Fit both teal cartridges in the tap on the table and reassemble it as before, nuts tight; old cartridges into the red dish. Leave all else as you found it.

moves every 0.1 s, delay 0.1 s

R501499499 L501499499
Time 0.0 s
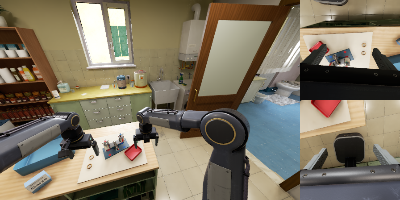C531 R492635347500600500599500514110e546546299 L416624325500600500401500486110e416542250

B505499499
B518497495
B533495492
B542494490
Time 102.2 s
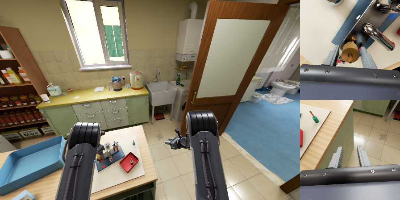C531 R532671384449564557574500567034e544564320 L404685360500600500595500470050e439573313

L500500499500485500500
hold
L500499499500500500460
L500499500500501500460
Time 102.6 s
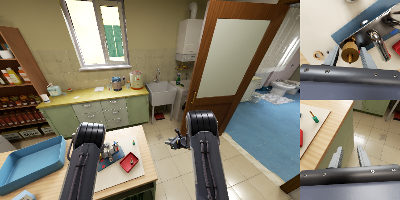C531 R532671384449564557574500567034e544564320 L404685360500600500600500493050e443575315

L500499499500501500460
hold
L500499499500500500460
hold
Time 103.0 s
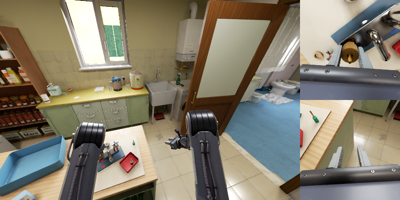C531 R532671384449564557574500567034e544564320 L404685360500600500600500492036e442575315

L500499499501501500500
L500499499501518500500
L500499499500540500500
L499499499500552500500
L499499499500554500500
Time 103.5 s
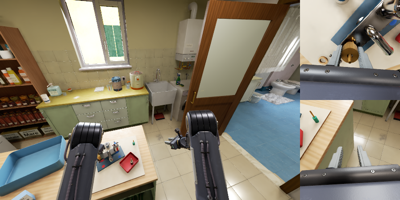C531 R532671384449564557574500567034e544564320 L404685360500600500593500464036e440573314

L499499499500554500500
L499499499500555500500
L499499500500555500500
L499499500500555500500
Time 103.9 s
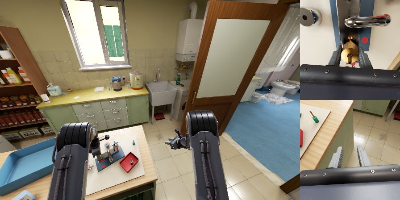C531 R532671384449564557574500567034e544564320 L404685360500600500539500408036e432571311

L499499500500556500500
L499499500500555500500
L499499500500555500500
L499499500500554500500
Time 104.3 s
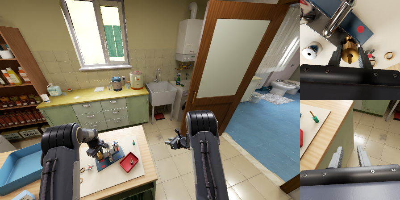C531 R532671384449564557574500567034e544564320 L404685360500600500459500409036e424570308

L499499500500555500500
L499499500500554500500
L499499500500556500500
L499499500500554500500
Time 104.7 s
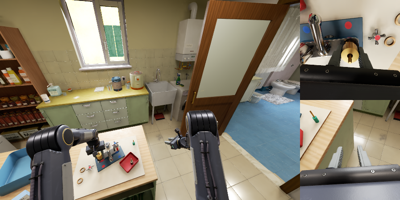C531 R532671384449564557574500567034e544564320 L404685360500600500406500467036e416571305

L500499500500554500500
L500499501500556500500
L500499501500554500500
L500499500500554500500
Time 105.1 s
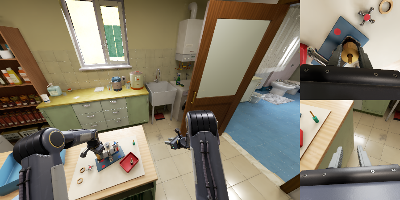C531 R532671384449564557574500567034e544564320 L404685360500600500411500546036e409572303

L500499500500554500500
L500499500500555500500
L500499500500556500500
L500499500500555500500
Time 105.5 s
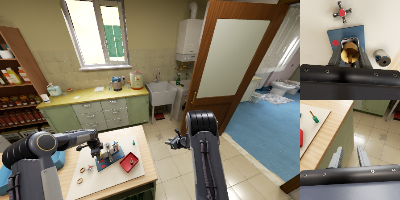C531 R532671384449564557574500567034e544564320 L404685360500600500472500596036e403575300

L500499500500554500500
L500499500500555500500
L500499500500555500500
L500499500500554500500
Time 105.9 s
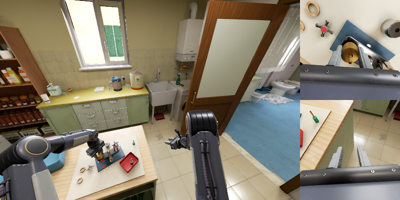C531 R532671384449564557574500567034e544564320 L404685360500600500551500586036e397578298

L500499499500555500500
L500499499500554500500
L500499499500536500500
L500499499500516500500
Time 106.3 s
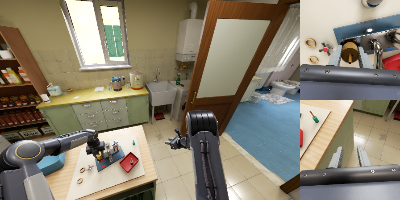C531 R532671384449564557574500567034e544564320 L404685360500600500597500523036e392581296

hold
hold
L500499499500499500513
hold
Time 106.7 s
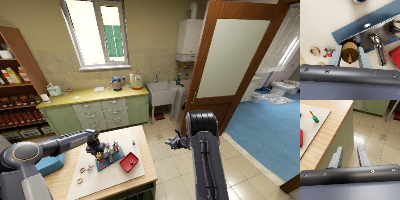C531 R532671384449564557574500567034e544564320 L404685360500600501600500509036e391582296

hold
hold
L501500499499498500500
L501500499500482500500
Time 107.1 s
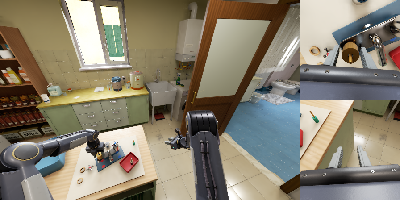C531 R532671384449564557574500567034e544564320 L404685360500600500600500510049e391582296

L501499499500460500500
L500499499500448500500
L500499499500446500500
L500499499500446500500
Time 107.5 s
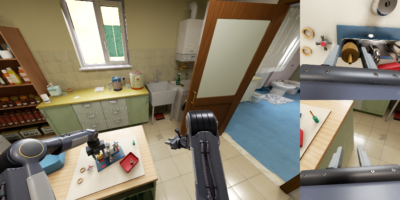C531 R532671384449564557574500567034e544564320 L404685360500600500577500563049e394580297

L501499499500446500500
L501499499500445500500
L501499499500445500500
L500499499500445500500
